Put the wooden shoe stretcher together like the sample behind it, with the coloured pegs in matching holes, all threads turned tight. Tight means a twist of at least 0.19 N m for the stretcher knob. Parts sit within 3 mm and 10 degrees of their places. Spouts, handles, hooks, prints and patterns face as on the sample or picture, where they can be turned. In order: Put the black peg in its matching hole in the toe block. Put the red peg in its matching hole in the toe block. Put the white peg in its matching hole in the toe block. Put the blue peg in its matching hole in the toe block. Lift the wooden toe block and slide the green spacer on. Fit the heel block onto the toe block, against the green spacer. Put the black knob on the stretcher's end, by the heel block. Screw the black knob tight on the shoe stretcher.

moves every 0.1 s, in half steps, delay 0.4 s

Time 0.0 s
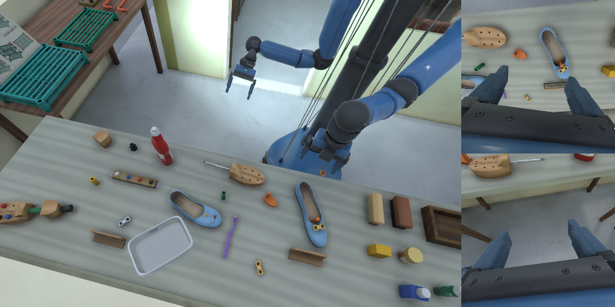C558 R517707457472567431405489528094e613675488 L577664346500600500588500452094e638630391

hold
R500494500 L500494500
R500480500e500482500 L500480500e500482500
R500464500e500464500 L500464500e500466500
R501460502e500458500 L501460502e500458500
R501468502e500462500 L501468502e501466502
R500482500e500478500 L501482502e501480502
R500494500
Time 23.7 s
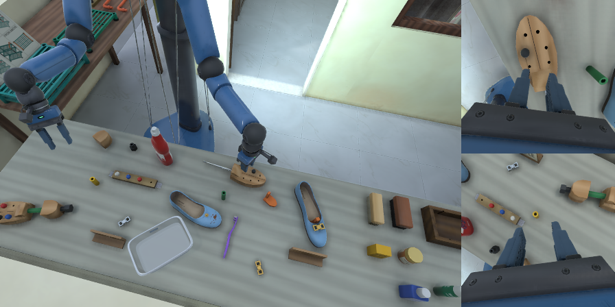C558 R358686370522587455411500455045e359650473 L524717368501600500432500426030e487654439

L399498489494510494500
L401496488495508496500
L402496485495508496500
L401498483495510496500
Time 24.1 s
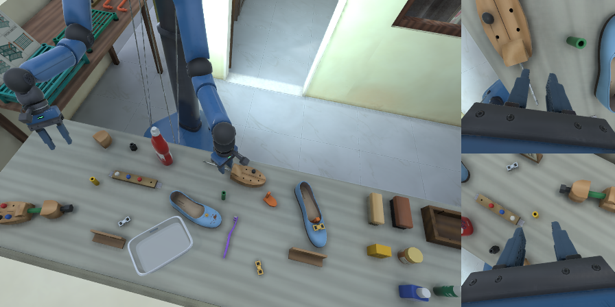C558 R358686370522587455411500455045e359650473 L502716365505600496427501431030e476659445

L401498483495510496500
L401498483495510496500
L401498483495510496500
L401500483495508496500
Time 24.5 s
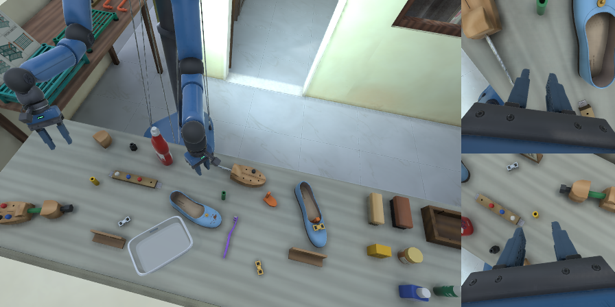C558 R358686370522587455411500455045e359650473 L480715362509599491423501436030e468661447

L400502486495508496500
L400504491495510496500
L402508497492510495500
L403514506491508496500
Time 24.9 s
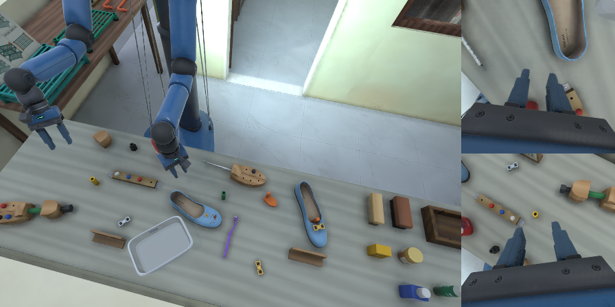C558 R358686370522587455411500455045e359650473 L457715359512598487418502443030e461660446

L407520512490508499500
L417528518488508500500
L441538515490506499500
L464546510496504500500
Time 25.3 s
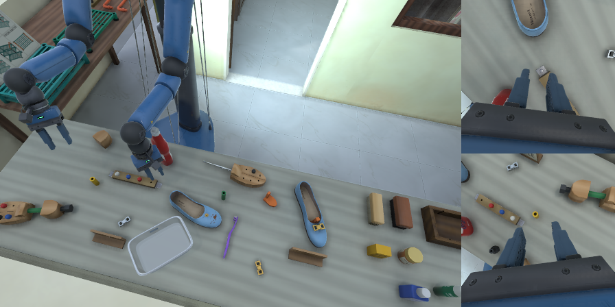C558 R358686370522587455411500455045e359650473 L435716356515597481415503448030e453658443

L483550503498502501500
L496552500
L500546500
L501536502
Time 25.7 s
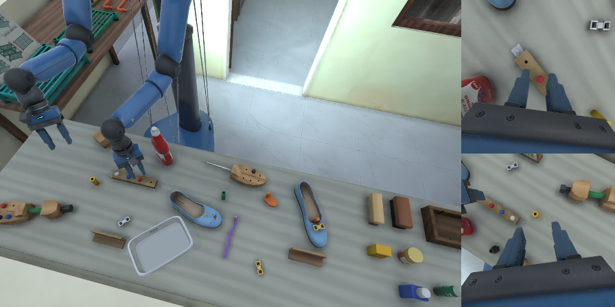C558 R358686370522587455411500455045e359650473 L417723359516595473412501453030e446657445

L501518502
hold
L500500500
hold
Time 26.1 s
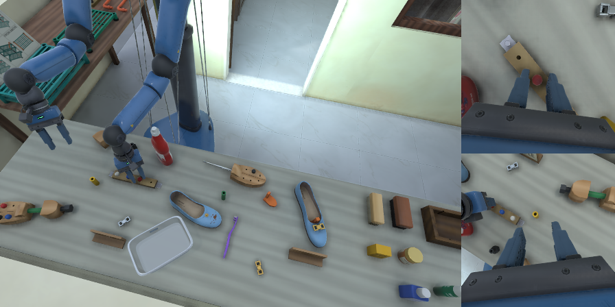C558 R358686370522587455411500455045e359650473 L415734360515595472412501453030e444656443

hold
hold
L501498497498500501470
hold
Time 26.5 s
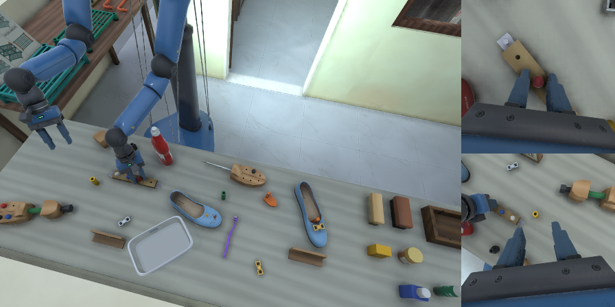C558 R358686370522587455411500455045e359650473 L415736360515595472412500453030e444656442

hold
hold
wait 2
L500496500
L500478500
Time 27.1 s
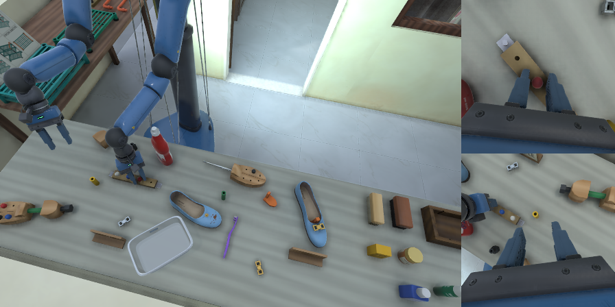C558 R358686370522587455411500455045e359650473 L415736359514595472412499453023e444656442

L501458502
L509436499502500499500
L523422495504498500500
L550432490507496500500
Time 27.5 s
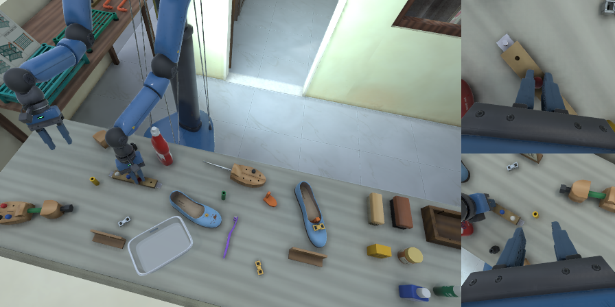C558 R358686370522587455411500455045e359650473 L415736359514595471412499453017e444656442

L579452487510494501500
L594470485511492503500
L600484488511492503500
L602496494507494500500
